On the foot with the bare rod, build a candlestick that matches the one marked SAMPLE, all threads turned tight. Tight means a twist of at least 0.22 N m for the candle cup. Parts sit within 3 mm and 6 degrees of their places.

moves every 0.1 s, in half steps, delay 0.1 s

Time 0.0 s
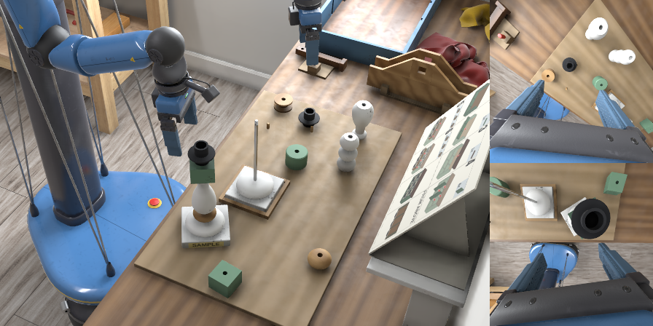C545 R472755519509600497474500404094e399722556 L544757600508600495510494401094e471717639

hold
R498492497496490498500 L502496492497488499500
R495480489490474492500 L507488478493470500500
R494464480482454488500 L511480463488446503500
R492452474471434486500 L514474449482424505500
R492448471463424484500 L514474447477410509500
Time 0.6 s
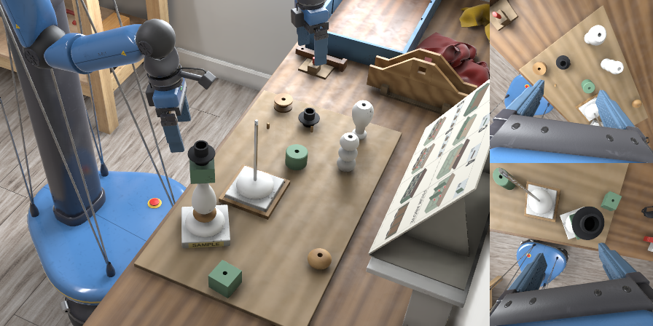C545 R471749516518598491499490400094e397723557 L546754594508599491540488409094e473715638

R491450472458422488500 L515474448475404513500
R492452471453422491500 L515474451474404515500
R494452473449422496500 L514476454475404517500
R495452475447424500500 L511478456475406520500
R496454476443426505500 L511478456474406522500
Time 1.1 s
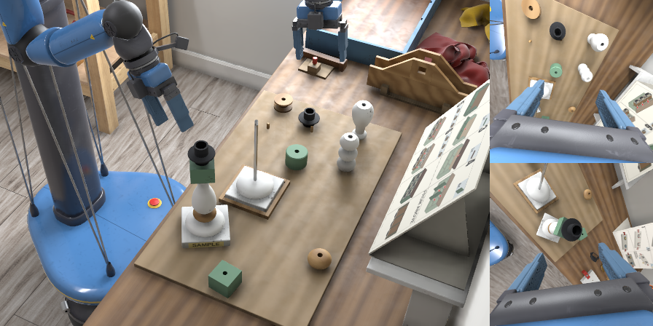C545 R469736508540587471562451438094e387724561 L550747580510597476596484479094e477712634

R497456475441428509500 L512478458473408528500
R496456473437430514500 L512478460473408531488
R495454475435434518500 L512478460474408532500
R496456476434434524500 L512480460473410535500
R497456475433436529500 L512480460473412538500
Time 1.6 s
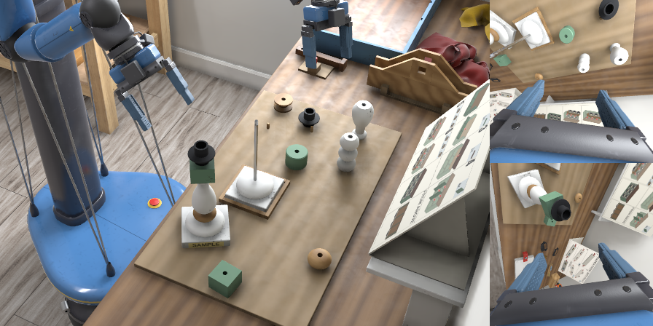C545 R468723501555571456583449521094e381725565 L553741569511592462577516561089e481710631

R499456474433438534500 L512480460472412541500
R501456473432438539500 L512478460473414542500
R501458473433440544500 L511478459473416545500
R504458473435442547500 L511478459473416550500
R506460474436442551500 L511478459473418552500
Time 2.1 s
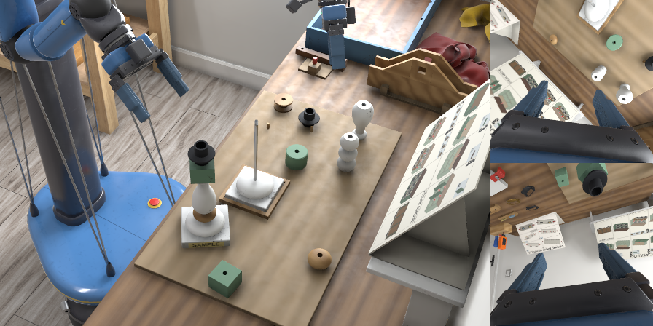C545 R468711494559562448558511581094e383725564 L557736558512585449497552586082e484707629

R510464472438442555500 L511476459473420552500
R514466471441444560500 L512476458472422555500
R521472471445444562500 L513476455473424560500
R530478472449442564500 L514474454474424561500
R534486475453440566500 L513474452474428561500
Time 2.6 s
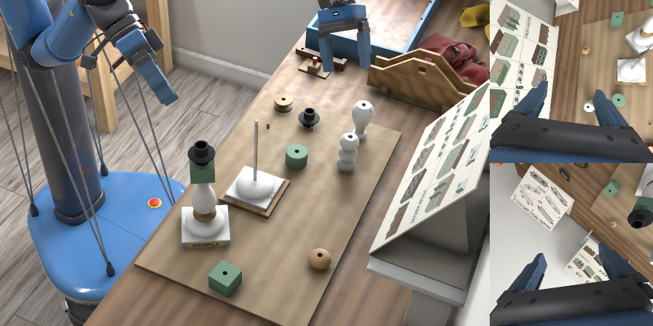C545 R472703486554564445489570570094e395723554 L560729545511577437418543539082e488703625

R537490477458440565500 L515472451476432560500
R537492477462440565500 L512476458480444552500
R539492478465438565500 L509480467484462537500
R542494481468436566500 L504488481492478520500
R545494481472434565500
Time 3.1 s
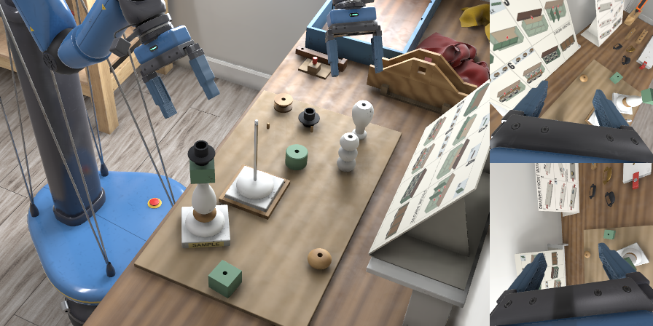C545 R483700479542574448419556515094e412716543 L563723534511570429401502487082e492697620

R548496482475434563500 L500498500498498501500
R551498482480436560500
R544500487485446549500
R532500490491462533500
R517500496495478518500
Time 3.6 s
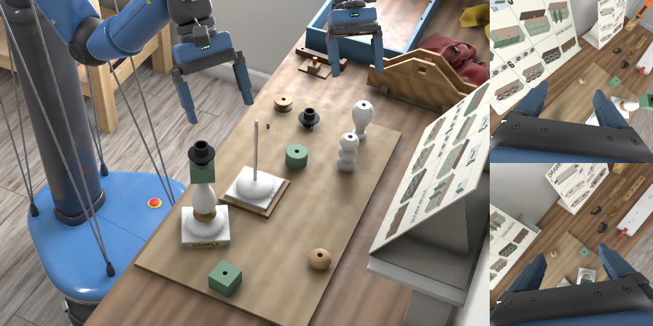C545 R495700475527584453410505458094e428704535 L563723534511569429401500484082e492697620

R504500499
hold
R498498501
hold
hold
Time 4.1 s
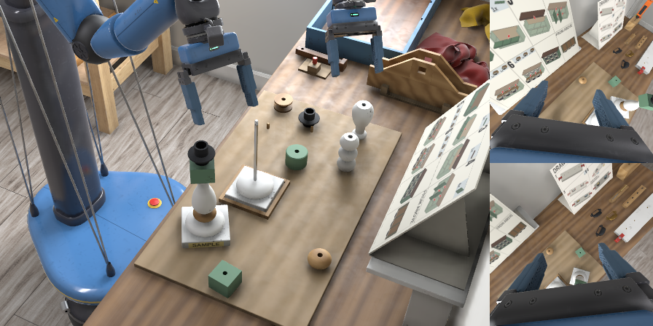C545 R497700474526585453412500452094e430702534 L563723534511569429401500484082e492697620

B501500498
B504501488
B510502471
B515503455
B518503446
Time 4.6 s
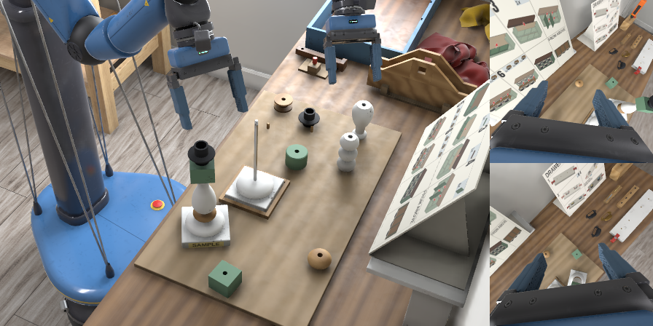C545 R490699468523584452409500458094e429702532 L560723523507569428400500491082e494697615

R502506493501500502500 B519504444
B517503450
B512502463
B506501482
R495492509
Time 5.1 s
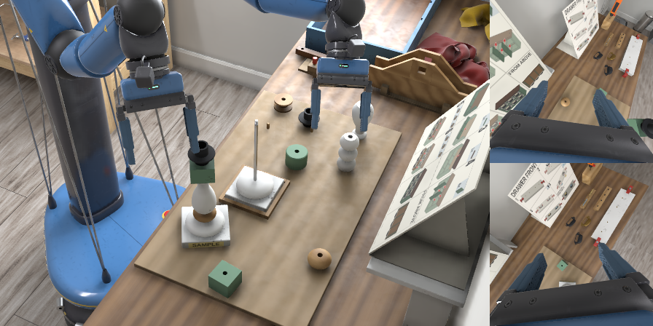C545 R470701448514585449403500474094e420702523 L549724490494570428400500508082e499697593

hold
hold
hold
hold
hold
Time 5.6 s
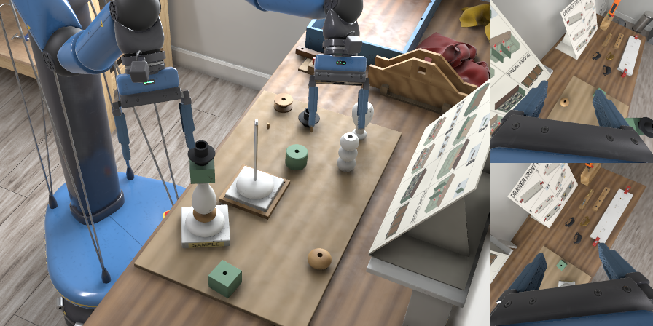C545 R470700450514585449403500474094e419702523 L548723492494569428400500508082e499697592

hold
hold
hold
hold
R500506500e500506500 L500506500e500506500
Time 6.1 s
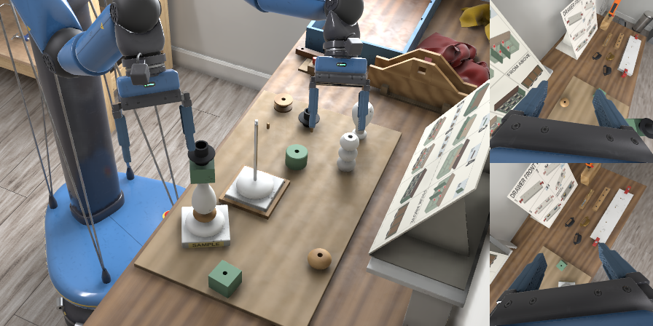C545 R470700449514585449403500474094e419702522 L548723491494569428400500508082e499697592

R501516499e500514500 L501516499e500514500
R500524497e500522500 L500524497e500524500
R500528500e500530500 L500528500e500530500
R499534501e500536500 L499534501e500536500
R499542501e499542501 L499542501e500540500
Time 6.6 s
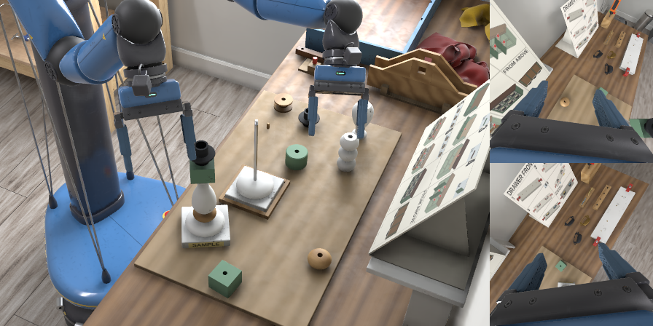C545 R470706449514585449403500474094e419707523 L548729491494569428400500508082e499701592

R499550501e497546503 L499550501e499542501
R500548500e497544503 L500548500e499542501
R500542500e499542501 L500544500e500540500
R500540500e500540500 L500540500e500540500
R499540501e500540500 L500538500e500540500
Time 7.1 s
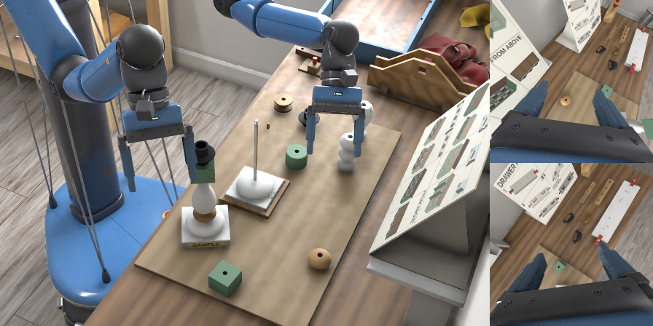C545 R470719449514585449403500474094e419719523 L548742491494569428400500508082e499713592

R499536501e501540499 L499536501e500540500
R499538501e501540499 L499538501e500540500
R500538500e501540499 L500538500e500540500
R500540500e500540500 L500540500e500540500
R500538500e500540500 L500538500e500540500
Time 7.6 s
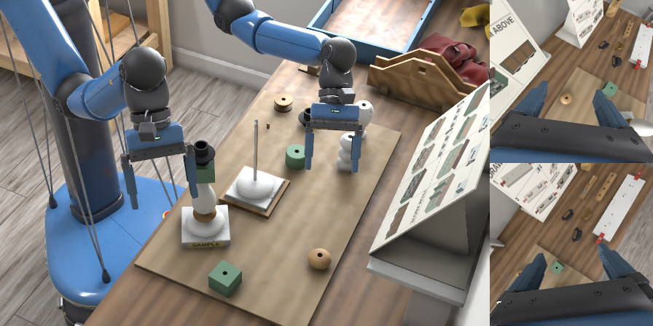C545 R470730449514585449403500474094e419730523 L548753491494569428400500508082e499724592

R500540500e500542500 L500542500e500542500
R500540500e501542499 L500540500e500542500
R499542501e500542500 L499540501e500542500
R499540501e500540500 L499538501e500540500
R500538500e500540500 L500538500e500540500
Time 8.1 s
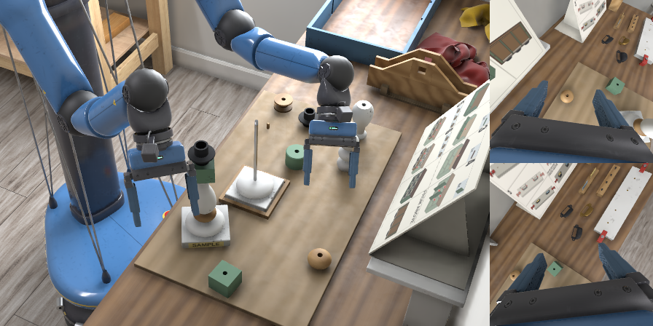C545 R470740449514585449403500474094e419741523 L548763491494569428400500508082e499735592

R500540500e500540500 L500540500e500542500
R500542500e500542500 L500542500e500542500
R500542500e500542500 L500544500e500542500
R499542501e500542500 L500542500e500542500
R499540501e500542500 L499540501e500542500
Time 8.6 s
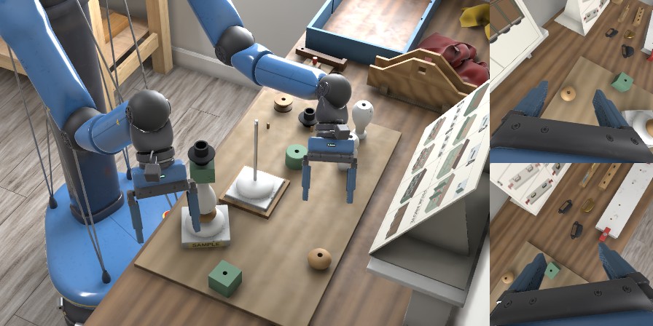C545 R470753449514585449403500474094e419753523 L548776491494569428400500508082e499747592

R500538500e500540500 L499538501e500542500
R500538500e501540499 L499538501e500540500
R500538500e500540500 L500538500e500540500
R500538500e500540500 L500538500e500540500
R499540501e500540500 L500540500e500540500
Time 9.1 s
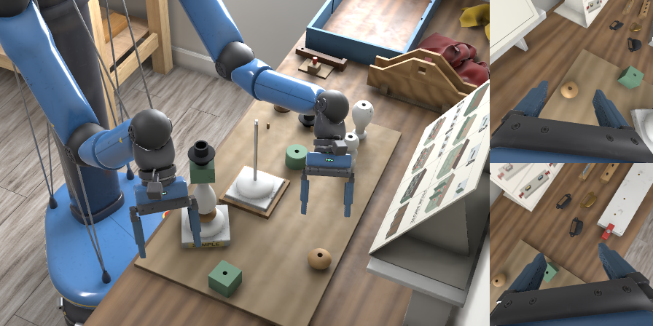C545 R470764449514585449403500474094e419764523 L548787491494569428400500508082e499758592

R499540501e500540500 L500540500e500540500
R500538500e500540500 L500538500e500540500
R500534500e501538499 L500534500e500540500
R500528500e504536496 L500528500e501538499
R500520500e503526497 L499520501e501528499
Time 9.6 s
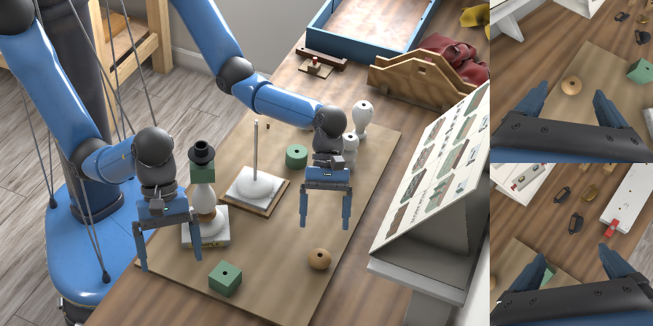C545 R470773449514585449403500474094e419775523 L548796491494569428400500508082e499769592

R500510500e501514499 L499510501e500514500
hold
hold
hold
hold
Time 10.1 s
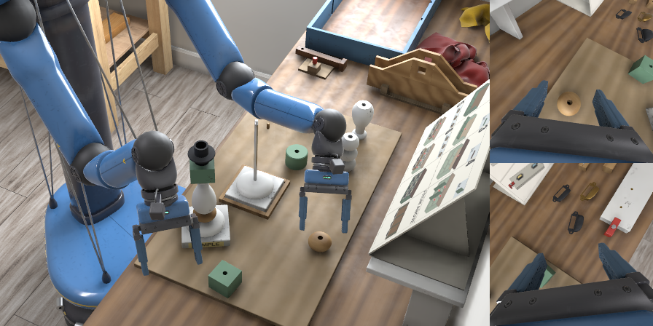C545 R470776449514585449403500474094e419778522 L548799491494569428400500508082e499773592

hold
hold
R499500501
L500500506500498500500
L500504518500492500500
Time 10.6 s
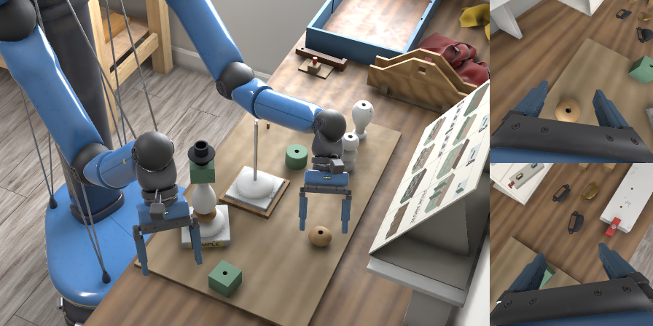C545 R470776449514585449403500474094e419778522 L548799491494569428400500508082e499773592

L499512531500486500500
L496522543500478500500
L496528543500474500500
L498532523500480500500
L500532500500488500500
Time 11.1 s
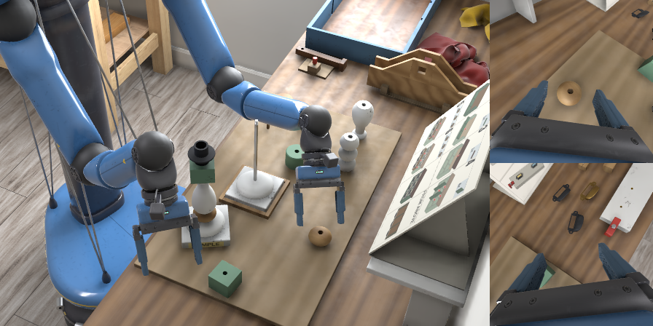C545 R470776449514585449403500474094e419778522 L548804501507569428400500490082e492782599

L502530486
L503524479500498500460
L503518479500500500460
L501514484500500500460
L500506492
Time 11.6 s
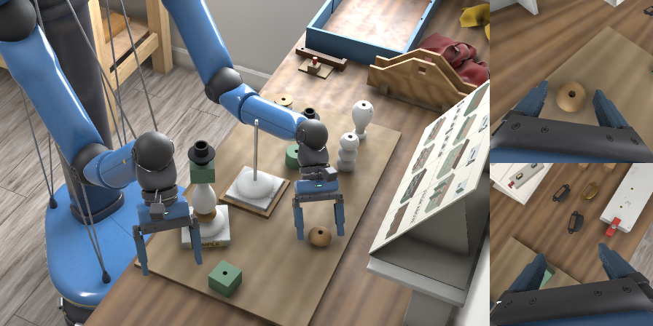C545 R470776449514585449403500474094e419778522 L548811497509570429401500487082e491782598

L499500499500500500460
L500500500500500500460
L501500501500500500490
L500500500500500500490
L500500500500500500490
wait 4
R500498500 L499498501
R500490500e500490500 L499490501e500492500
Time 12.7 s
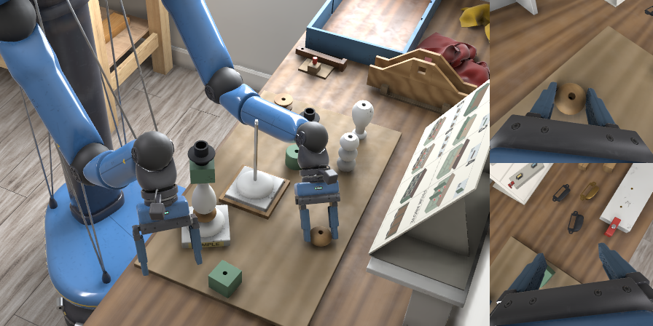C545 R470776449514585449403500474094e419778523 L549812496510569429401500487053e491781598

R500476500e500478500 L500476500e500476500
R499464501e500464500 L500462500e501464499
R499454501e501458499 L499452501e501458499
R499446501e503454497 L499446501e501456499
R500448500e503454497 L500448500e501456499
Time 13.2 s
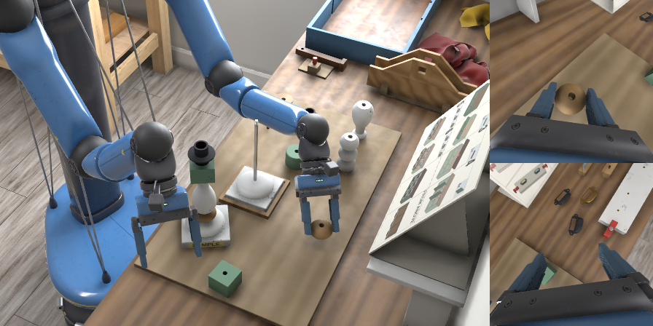C545 R470769449514585449403500474094e420771522 L549804496509569429401500487053e491775598

R500458500e500458500 L500456500e501458499
R500462500e500460500 L500460500e500458500
R499462501e499460501 L500462500e500460500
R499458501e500458500 L500458500e500460500
R500458500e500460500 L499458501e500460500
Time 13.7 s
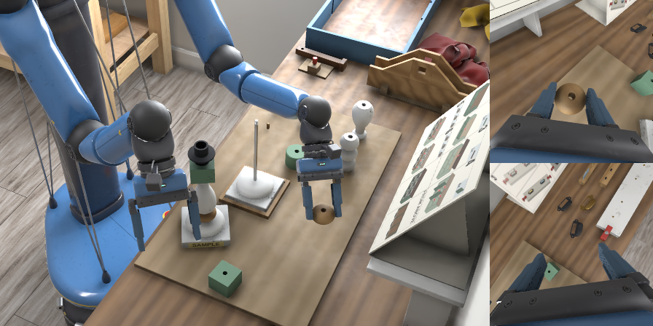C545 R470756449514585449403500474094e420759522 L549792496509569429401500487053e492763598

R500460500e500460500 L499460501e500460500
R500460500e500460500 L500460500e500460500
R499460501e500460500 L500460500e500460500
R499466501e497464503 L500466500e500460500
R500480500e495472506 L499480501e499468501
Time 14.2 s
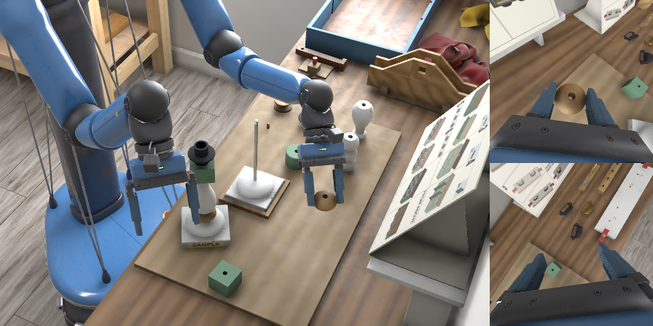C545 R470746449514585449403500474094e420748522 L549782496509569429401500487053e492752598

L499492501
hold
hold
R500496500
hold
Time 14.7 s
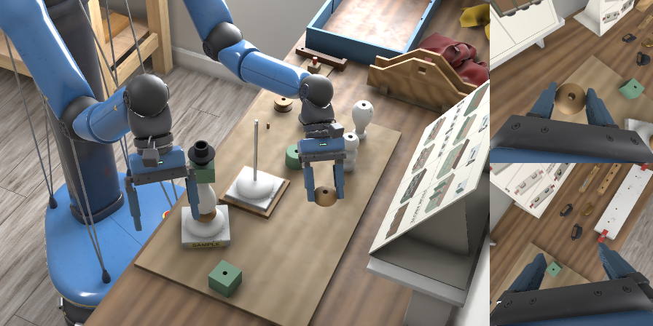C545 R470743449514585449403500474094e419745523 L548779496509569429401500487053e491748598

L499492504
L494478516
L486462530499498499500
L477442549496498499500
L468428563494496500500
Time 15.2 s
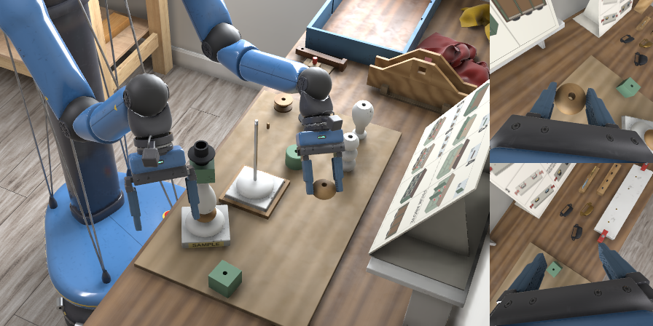C545 R470743449514585449403500474094e419745523 L548775498510569429401500486053e490750600

L460426569493496499500
L450430570493496499500
L441438571493494499500
L434448567494494500500
L431460559494496500500
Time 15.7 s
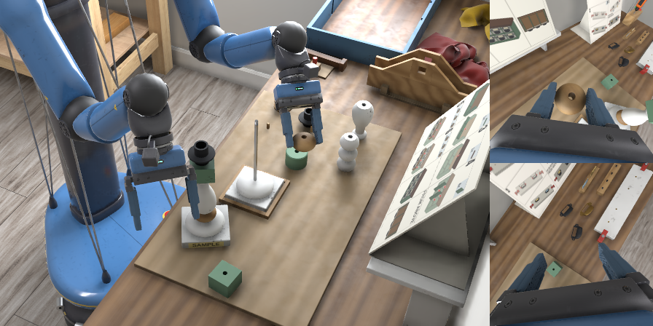C545 R470743449514585449403500474094e419745523 L535755518515564425402500481053e480759612

L437470548496498499500
L452482535
L470490521
L485496508499500501500
hold
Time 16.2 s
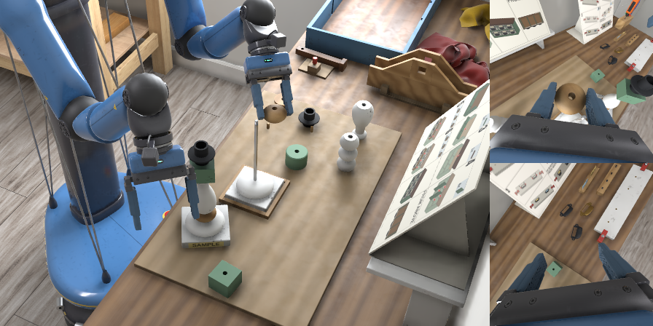C545 R470743449514585449403500474094e419745523 L521748529517562423402500479053e471764621

hold
hold
hold
L483504506507500501500
L467508513513500501500
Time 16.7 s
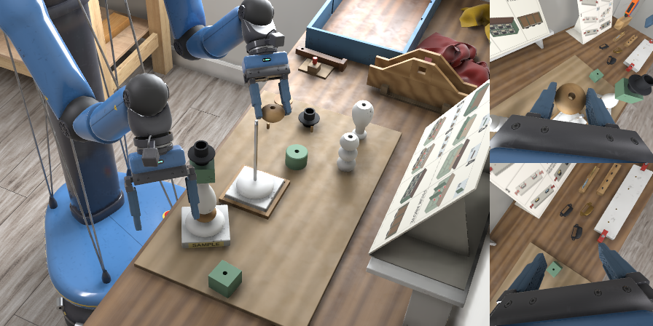C545 R470743449514585449403500474094e419745523 L520748530517562423402500479053e471764621

L463512515514498502500
L465512514510500504500
L476516508506500503500
L492520503
L499522501
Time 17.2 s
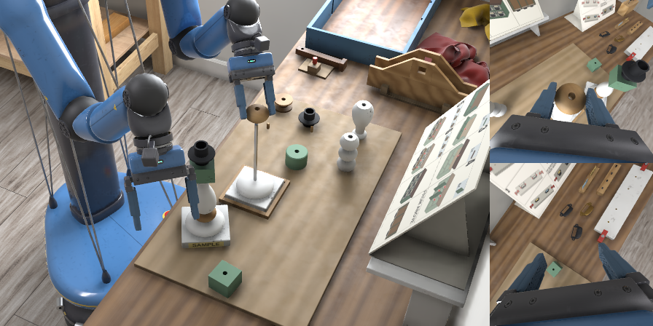C545 R470743449514585449403500474094e419745523 L512752533516569429402500478053e468765623

L499520501
L499512501
hold
hold
L500518500
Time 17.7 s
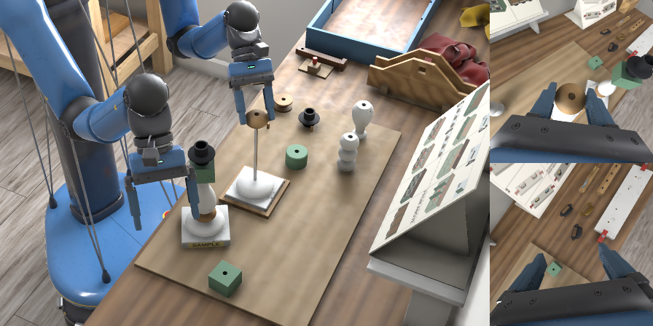C545 R470743449514585449403500474094e419745523 L512756533516569429402500478053e466765625

L500538500
L500562500
L500578500
L500586500
L500586500
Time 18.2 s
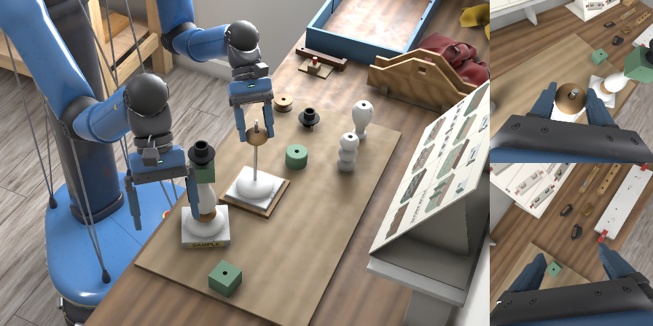C545 R470743449514585449403500474094e419745523 L512771533516569429402500478053e462766631

L500586500
L501586501
L500578503
L499566501
L500548500
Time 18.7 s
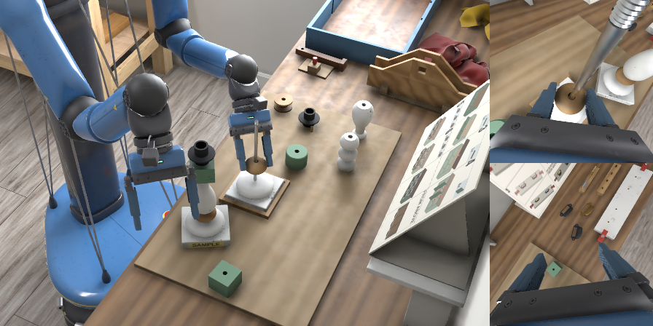C545 R470743449514585449403500474094e419745523 L512792533516569429402500478053e457767638

L500528500
L500518500
L500516500
L500508500
hold
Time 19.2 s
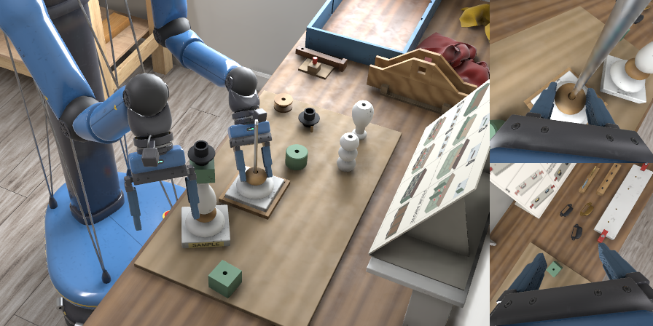C545 R470743449514585449403500474094e419745523 L512801533516569429402500478053e456767639

hold
L499502501500500500523
hold
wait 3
L500500500
hold
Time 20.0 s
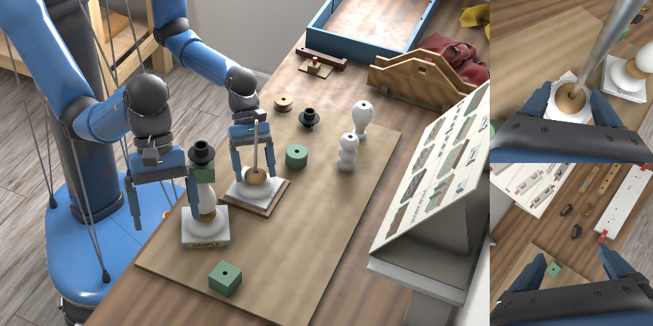C545 R470743449514585449403500474094e419745523 L512801533516568429402500478076e456767639

hold
L499494507
L497486516
L494478524
L493474531
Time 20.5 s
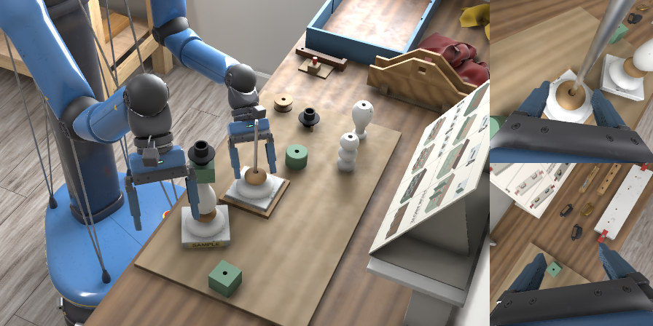C545 R470743449514585449403500474094e419745523 L512800534516569429402500478076e455767640

L503472541501498501500
L521468551501496501500
L544468559504490501508
L566474565507482504500
L580476567510476507500
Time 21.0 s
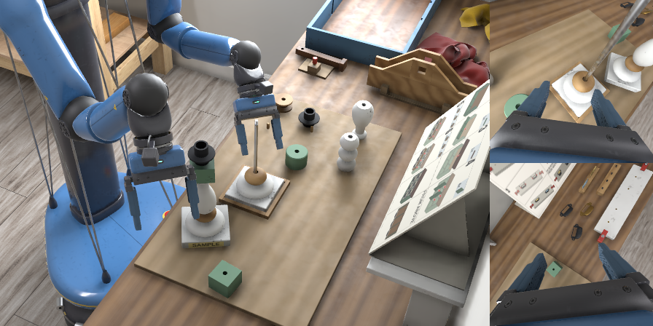C545 R470743449514585449403500474094e419745523 L518791549519570432404499473076e451767644

L585478567510472507500
L588480566512468505500
L590482568513466506500
L590480568513466509500
L590480568513468509500
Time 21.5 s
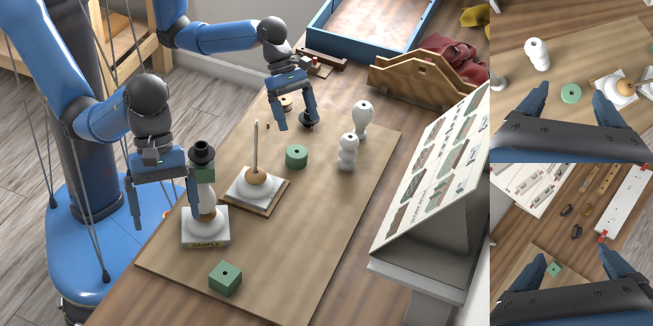C545 R470743449514585449403500474094e419745522 L541785567531578446415497447084e457767639

L590480568513468506500
L587480568512468505500
L584482565512472505500
L580482561512476505500
L570488550507482504500
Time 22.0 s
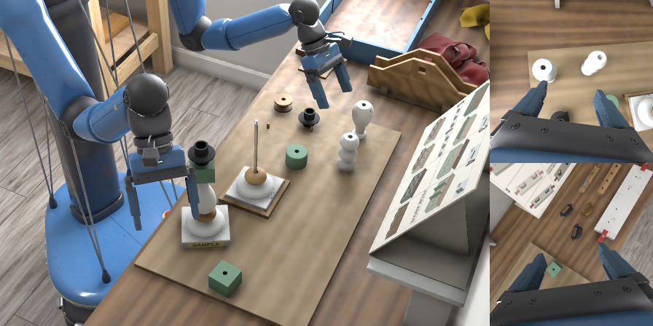C545 R470743449514585449403500474094e419745523 L565780585538585464433499426084e473765633

L556494537504488501500
L539504522503494500500
L524514506
L513516498
hold
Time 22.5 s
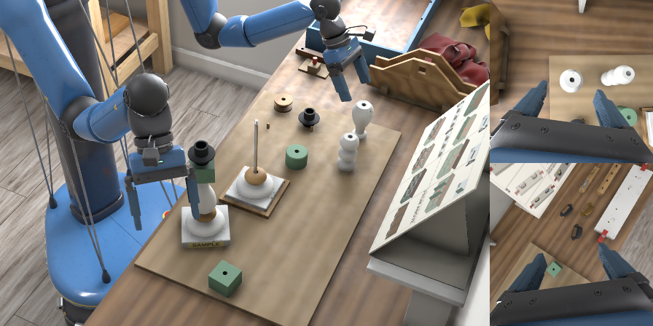C545 R470743449514585449403500474094e419745523 L576781592539587470439500421084e483762631

hold
L500500500500498500500
hold
hold
L504512496
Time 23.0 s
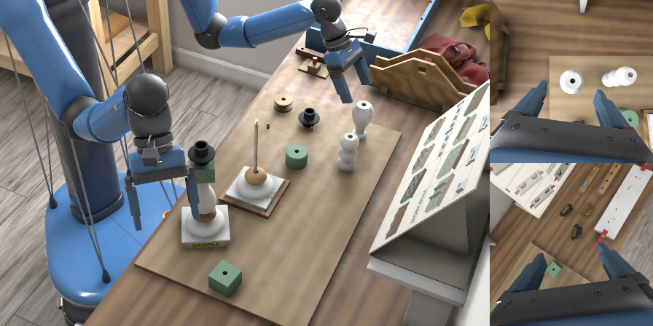C545 R470743449514585449403500474094e419745523 L577782591540587470439500420084e483762631

L508526491
L515542487
L520550483
L520546483
L516534488500500500460
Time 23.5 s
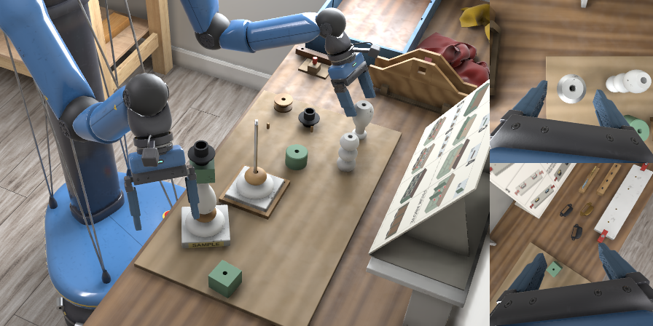C545 R470743449514585449403500474094e419745523 L581792588539587470439500420084e484762631

L511526491500500500460
L507520493500500500460
L503510497
hold
L501498501499500499460
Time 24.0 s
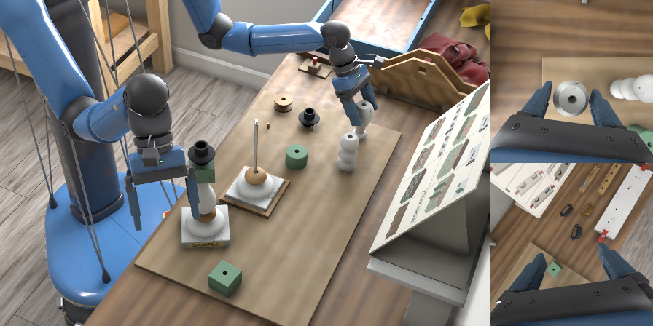C545 R470743449514585449403500474094e419745523 L583798586539587470439500421069e486761630

L500500500500500500460
L500500500500500500490
L500500500500500500490
L500500500500500500490
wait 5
R506498508503498497500 L500484500
